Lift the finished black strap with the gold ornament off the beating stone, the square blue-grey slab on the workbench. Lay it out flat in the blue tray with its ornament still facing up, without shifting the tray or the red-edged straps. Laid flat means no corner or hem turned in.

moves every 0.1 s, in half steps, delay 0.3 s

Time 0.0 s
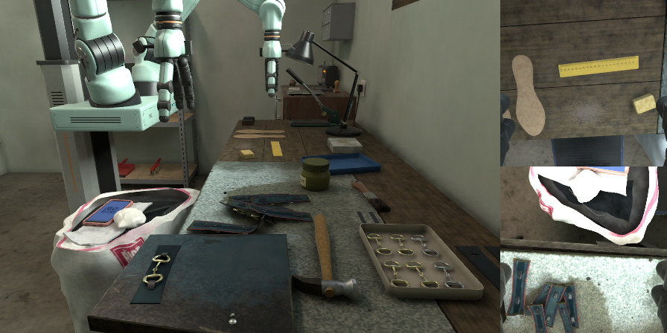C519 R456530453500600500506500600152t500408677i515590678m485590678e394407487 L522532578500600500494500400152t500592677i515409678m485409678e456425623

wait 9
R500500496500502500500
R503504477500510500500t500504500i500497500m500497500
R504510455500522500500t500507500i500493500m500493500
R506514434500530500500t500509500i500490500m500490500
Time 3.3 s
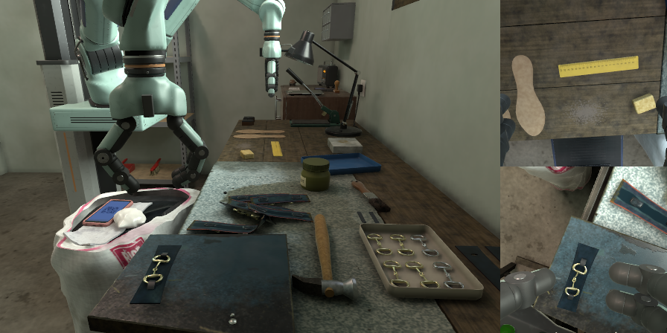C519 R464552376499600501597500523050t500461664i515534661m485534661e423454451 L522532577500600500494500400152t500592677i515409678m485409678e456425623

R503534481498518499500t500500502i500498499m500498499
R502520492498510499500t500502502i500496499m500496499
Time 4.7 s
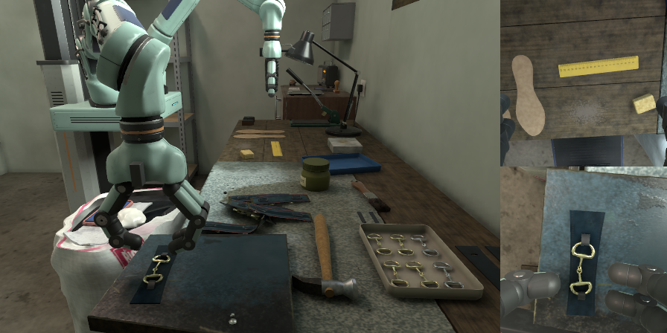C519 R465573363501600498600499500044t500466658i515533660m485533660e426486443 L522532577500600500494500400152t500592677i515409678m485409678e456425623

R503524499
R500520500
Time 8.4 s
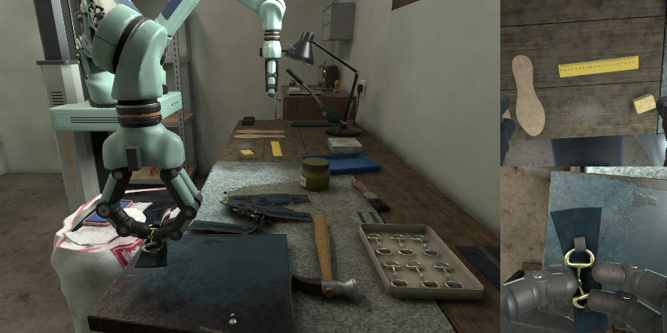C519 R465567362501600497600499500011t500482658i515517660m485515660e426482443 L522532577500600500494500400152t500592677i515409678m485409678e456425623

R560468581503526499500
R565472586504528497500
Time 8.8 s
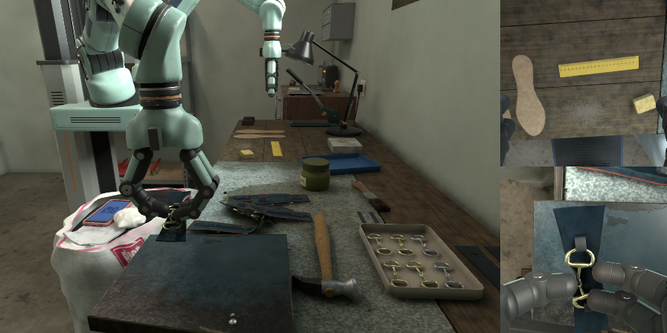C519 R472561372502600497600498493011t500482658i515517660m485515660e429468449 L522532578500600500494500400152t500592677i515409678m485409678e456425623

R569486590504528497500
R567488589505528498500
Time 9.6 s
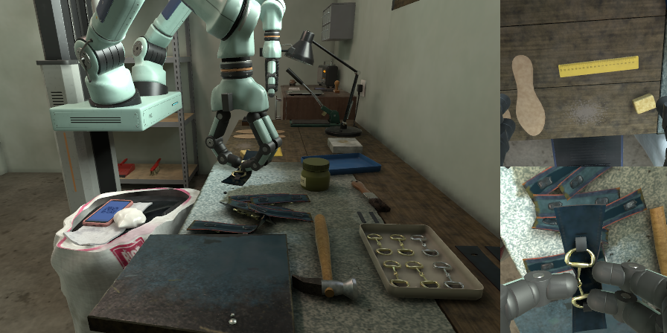C519 R500554410505600500588496453011t500482658i515517660m485515660e441448469 L522532577500600500493500400152t500592677i515409678m485409678e456425623

R569498590504528497500
R569500590504528497500
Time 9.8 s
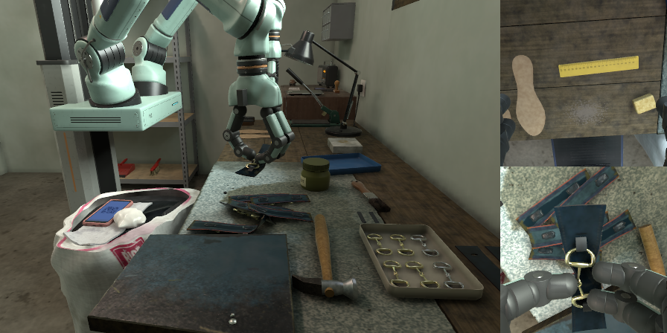C519 R508553419506600501582496444011t500482658i515517660m485515660e445446473 L522532578500600500494500400152t500592677i515409678m485409678e456425623

R568504592504528497500
R568504592504528497500
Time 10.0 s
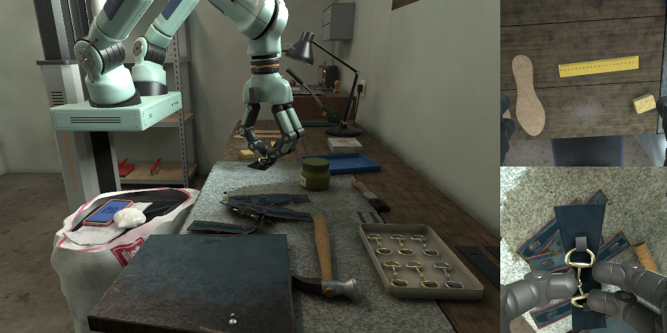C519 R515553429507600501576496435011t500482658i515517660m485515660e448445478 L522532577500600500493500400152t500592677i515409678m485409678e456425623

R567506589504528497500
R567506589504528497500
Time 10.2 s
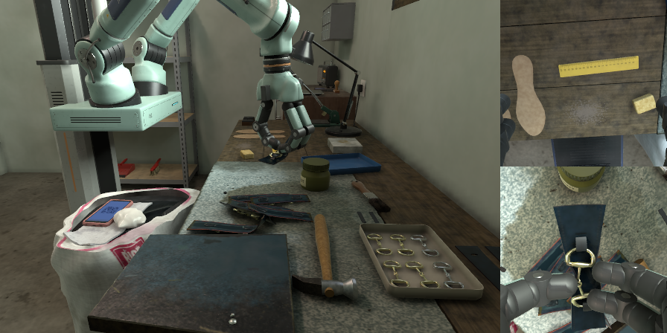C519 R522553439508600502569496428011t500482658i515517660m485515660e452444484 L522532577500600500494500400152t500592677i515409678m485409678e456425623

R567508589504528497500
R569508590504528497500
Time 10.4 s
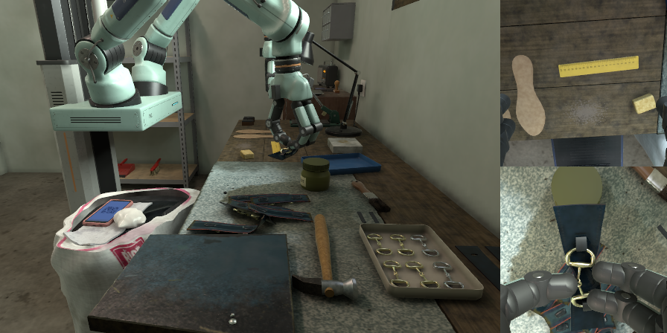C519 R529553448509600502561497421011t500482658i515517660m485515660e456445489 L522532578500600500494500400152t500592677i515409678m485409678e456425623

R569512590502528496500
R567516589502528496500
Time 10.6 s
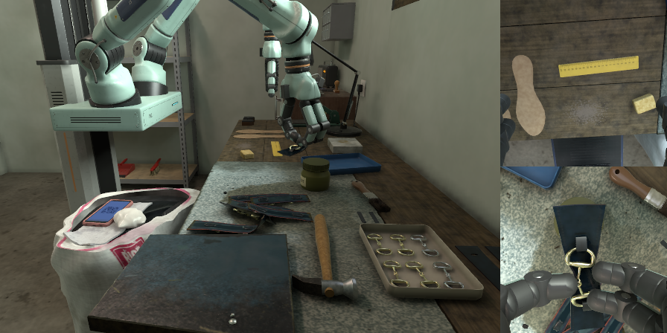C519 R537554458510600503552497415011t500482658i515517660m485515660e460447494 L522532577500600500494500400152t500592677i515409678m485409678e456425623

R567518589504528497500
R567520589504528497500
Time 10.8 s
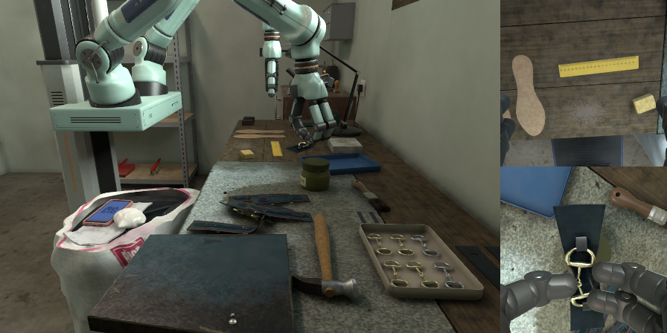C519 R544555467511599503543498410011t500482658i515517660m485515660e463449500 L522532578500600500494500400152t500592677i515409678m485409678e456425623

R566524588504526497500
R565528586502524496500
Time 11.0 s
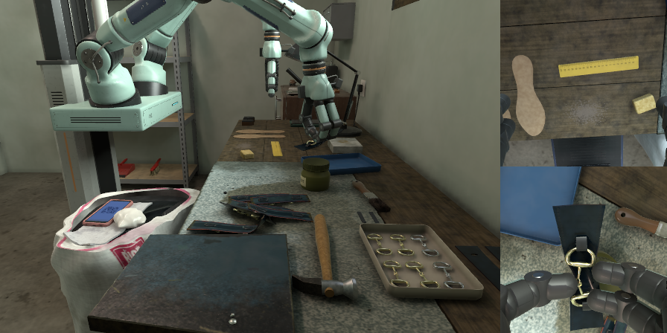C519 R551557477512599502534498406011t500482658i515517660m485515660e467452506 L522532578500600500494500400152t500592677i515409678m485409678e456425623

R558532576501516498500
R550534565
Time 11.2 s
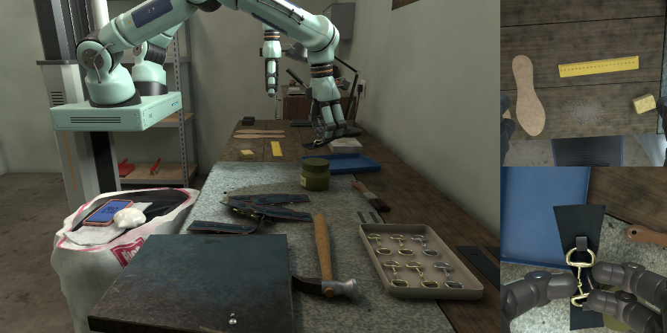C519 R558559486512599502523499403011t500482658i515517660m485515660e471457512 L522532577500600500494500400152t500592677i515409678m485409678e456425623

R538532550501502498500
R527528536
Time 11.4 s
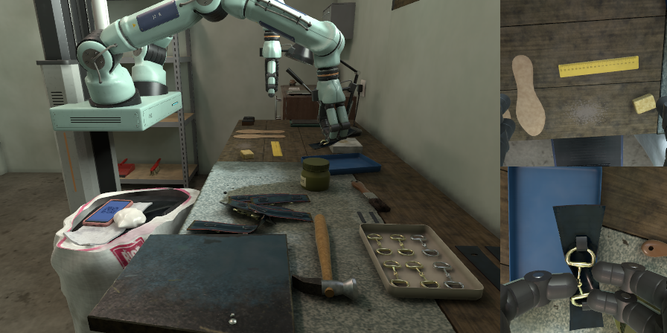C519 R565562495513599502515500401011t500482658i515517660m485515660e475464517 L522532578500600500494500400152t500592677i515409678m485409678e456425623

R515518519
hold
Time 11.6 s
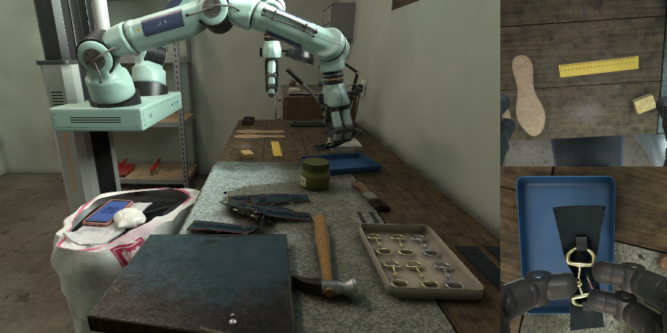C519 R570565503513599502512500401011t500482658i515517660m485515660e478472521 L522532578500600500494500400152t500592677i515409678m485409678e456425623

hold
hold
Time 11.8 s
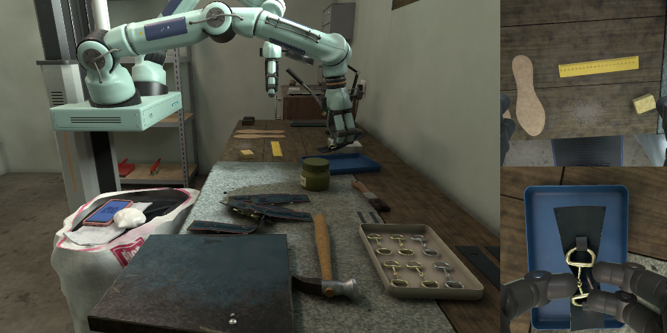C519 R573568507513599502511500401011t500482658i515517660m485515660e479478523 L522532578500600500494500400152t500592677i515409678m485409678e456425623

hold
hold
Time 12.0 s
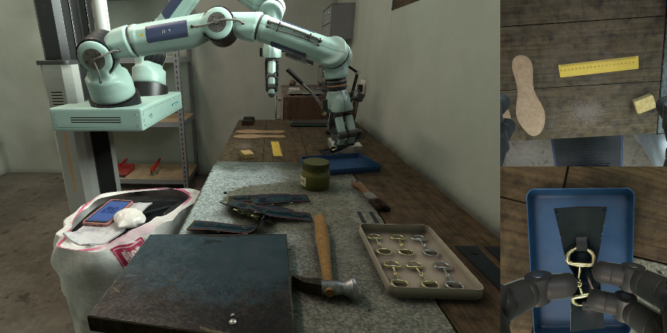C519 R574570508514599502511500401011t500482658i515517660m485515660e480480523 L522532577500600500493500400152t500592677i515409678m485409678e456425623

R492518498498494504500
R486536497496490507500
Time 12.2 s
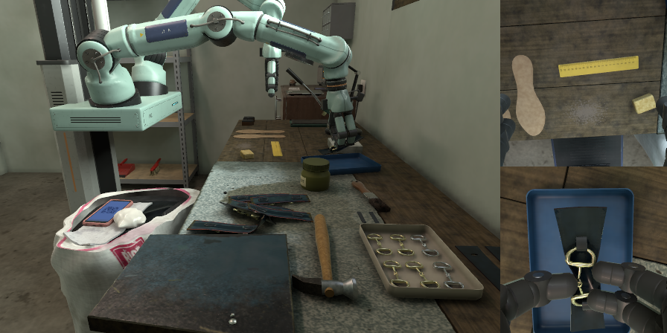C519 R574569507514599502511500401011t500482658i515517660m485515660e480479523 L522532577500600500493500400152t500592677i515409678m485409678e456425623

R486548497496490507500
R491548500497494505500
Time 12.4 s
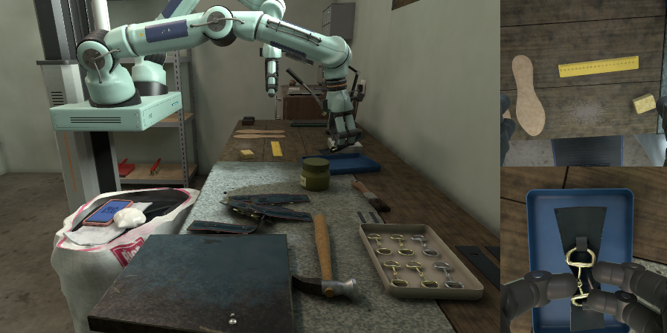C519 R574570507514599502512500401011t500482658i515517660m485515660e480479523 L522532577500600500493500400152t500592677i515409678m485409678e456425623

R495542502
R497536501
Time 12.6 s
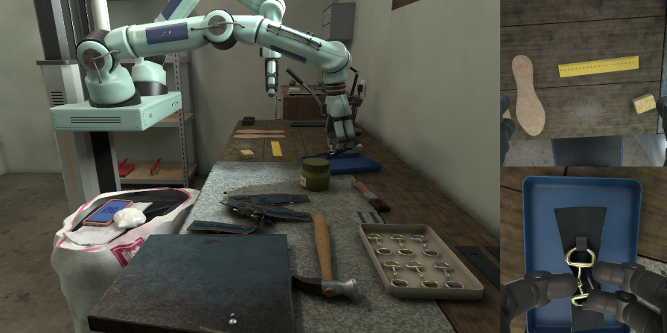C519 R572574507511599501516499401011t500482658i515517660m485515660e480482523 L522532578500600500494500400152t500592677i515409678m485409678e456425623

R498528499
R498522499
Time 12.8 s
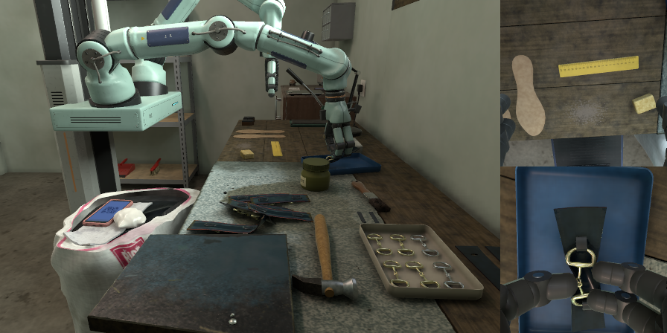C519 R571579507509600500518499402011t500482658i515517660m485515660e481486523 L522532578500600500494500400152t500592677i515409678m485409678e456425623

R501510498
hold
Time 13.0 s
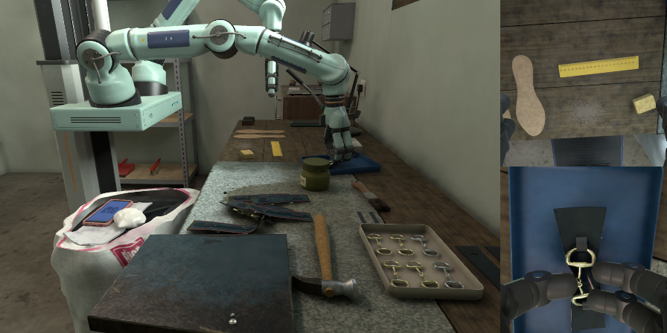C519 R571583507509600500517499402011t500482658i515517660m485515660e481489522 L522532578500600500494500400152t500592677i515409678m485409678e456425623

R500502500
hold
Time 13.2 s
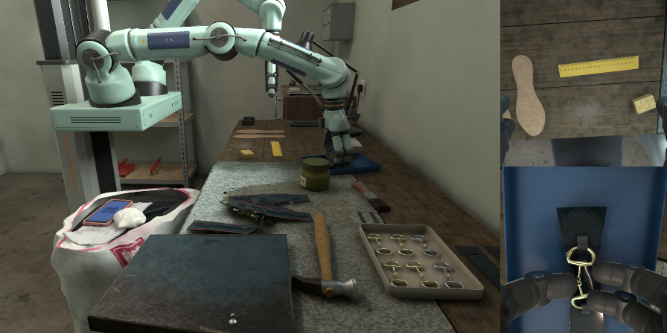C519 R571585507509600500517499402011t500482658i515518661m485514659e481490522 L522532578500600500494500400152t500592677i515409678m485409678e456425623

hold
R500502500t500499500i500500499m500502500
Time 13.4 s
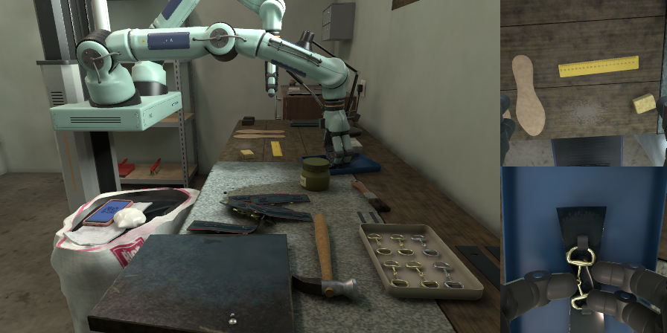C519 R571585507509600500517499402011t500482658i515518661m485514659e481491522 L522532578500600500494500400152t500592677i515409678m485409678e456425623

R500504500t500493501i500505500m500508501
Rt500487501i500512500m500514501
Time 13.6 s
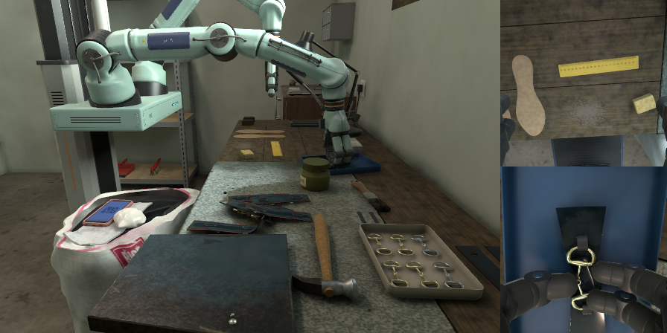C519 R571585507509600500517499402011t500482658i515518661m485514659e481491522 L522532578500600500494500400152t500592677i515409678m485409678e456425623

Rt500486502i500513500m500514501
Rt500489501i500510499m500514500
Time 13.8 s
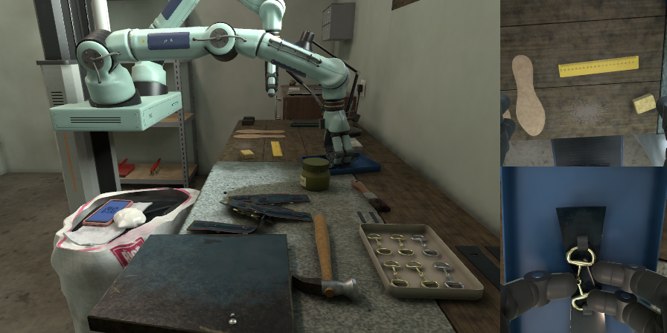C519 R571585507509600500517499402013t500481659i515518660m485515659e481491522 L522532578500600500494500400152t500592677i515409678m485409678e456425623

R500498500t500495500m500511500
R500488500m500508500
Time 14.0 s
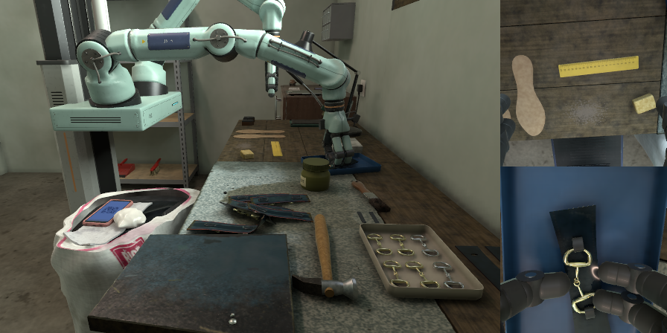C519 R571586507509600500517499402029t500473659i515525661m485523660e481491522 L522532578500600500494500400152t500592677i515409678m485409678e456425623

R500474500t500500498m500503500
R497456501m500499500
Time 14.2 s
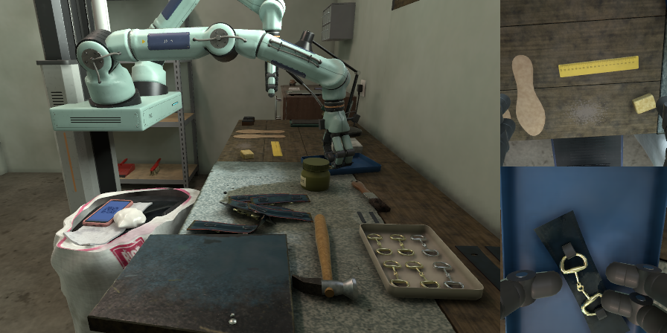C519 R571586507509600500517499402042t500466660i515532660m485531660e481491522 L522532578500600500494500400152t500592677i515409678m485409678e456425623

R494446499m500497500
R488432501
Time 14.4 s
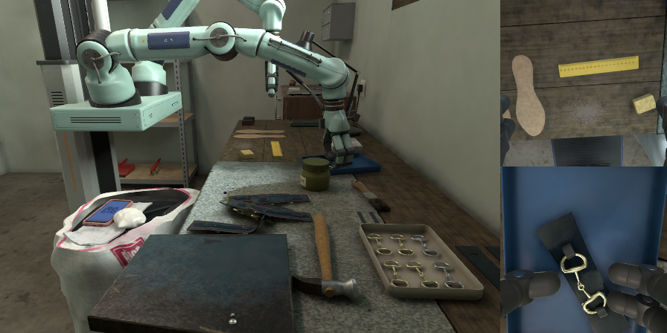C519 R571584507509600500517499402046t500466660i515533660m485536660e481490522 L522532577500600500494500400152t500592677i515409678m485409678e456425623

R482424500
R475422501
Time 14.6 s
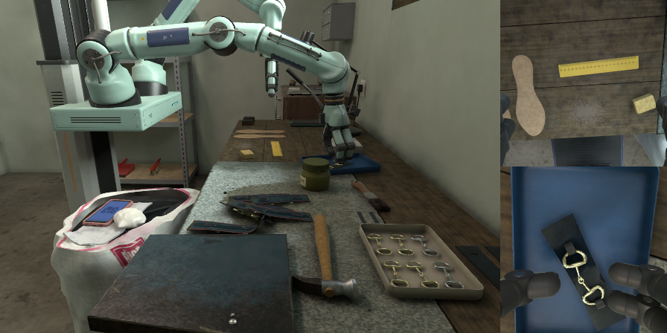C519 R571579507509600500517499402046t500466658i515533660m485535660e481487523 L522532578500600500494500400152t500592677i515409678m485409678e456425623

R469428500
R470442501
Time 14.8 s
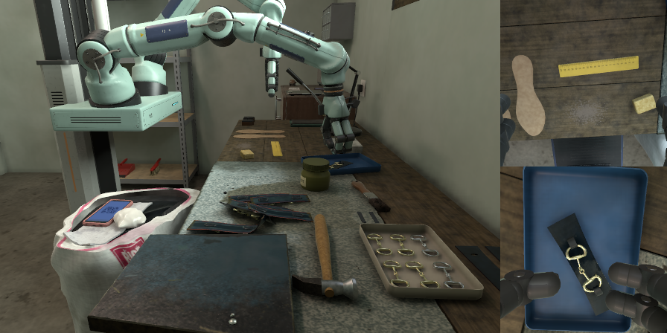C519 R569572507509600500517499402045t500466658i515533660m485533660e480479523 L522532577500600500494500400152t500592677i515409678m485409678e456425623

R475458501
R485478499
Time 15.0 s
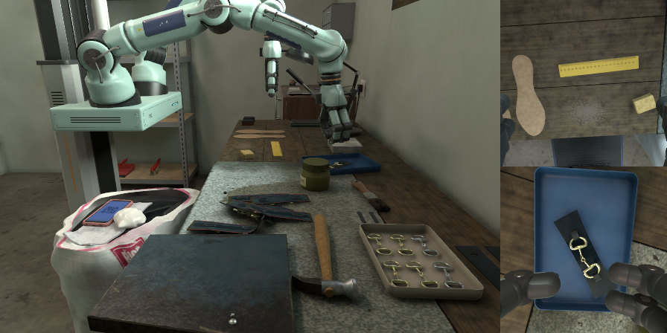C519 R567564507510600500517499402045t500466658i515533660m485533660e478470524 L522532578500600500494500400152t500592677i515409678m485409678e456425623

hold
hold
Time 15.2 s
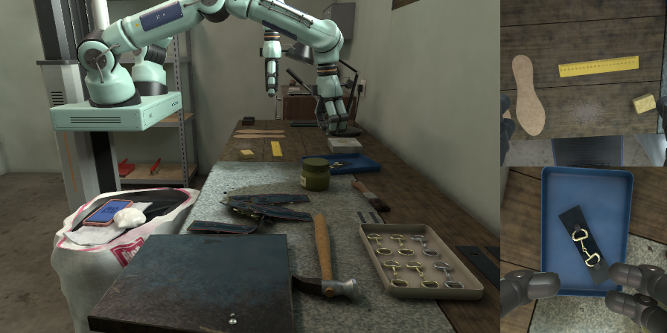C519 R564558507510600500517499402045t500466658i515533660m485533660e475462525 L522532578500600500494500400152t500592677i515409678m485409678e456425623

hold
hold
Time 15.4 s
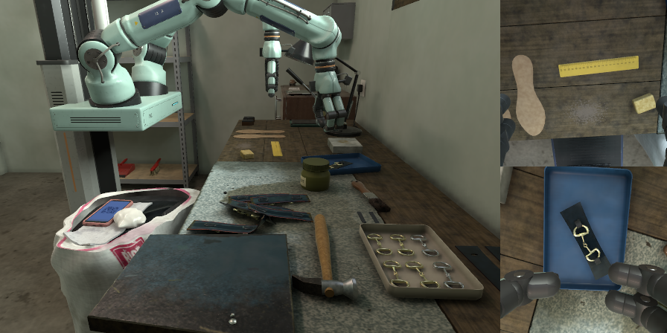C519 R562556507509600500517499402045t500466658i515533660m485533660e474458525 L522532578500600500494500400152t500592677i515409678m485409678e456425623

hold
hold
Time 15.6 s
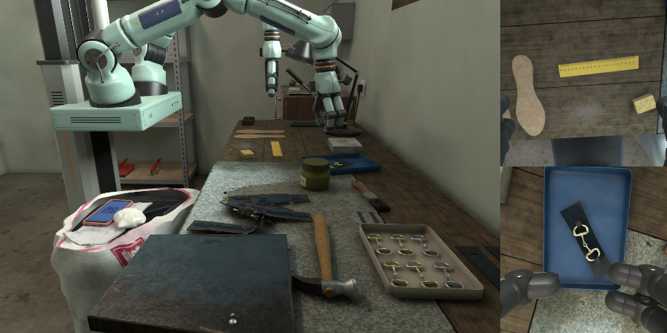C519 R562556507509600500517499402045t500466658i515533660m485533660e474458525 L522532578500600500494500400152t500592677i515409678m485409678e456425623

hold
hold
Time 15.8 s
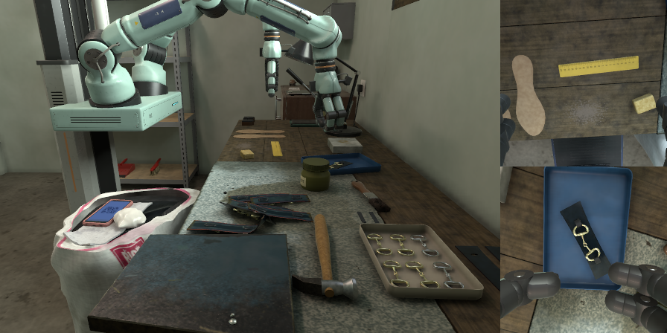C519 R562556507509600500517499402045t500466658i515533660m485533660e474458525 L522532578500600500494500400152t500592677i515409678m485409678e456425623

hold
hold
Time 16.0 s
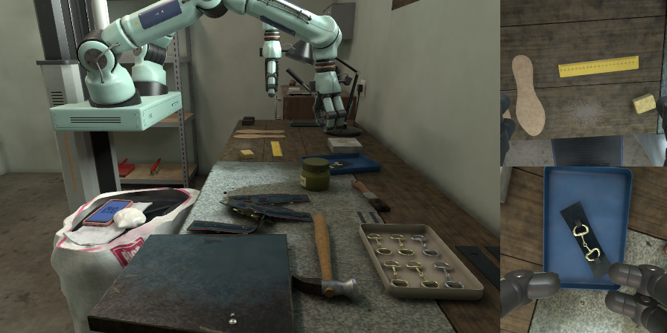C519 R562556507509600500517499402045t500466658i515533660m485533660e474459525 L522532578500600500494500400152t500592677i515409678m485409678e456425623

hold
hold
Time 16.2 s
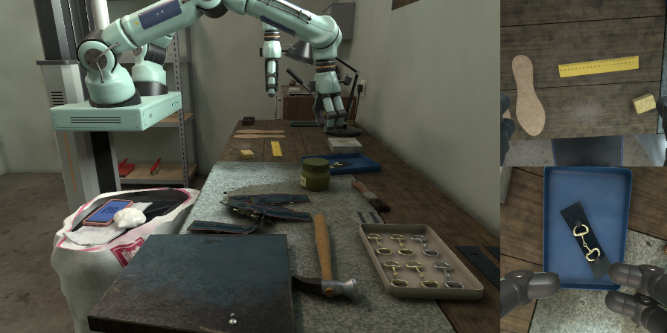C519 R562556507509600500517499402045t500466658i515533660m485533660e474459525 L522532578500600500494500400152t500592677i515409678m485409678e456425623

hold
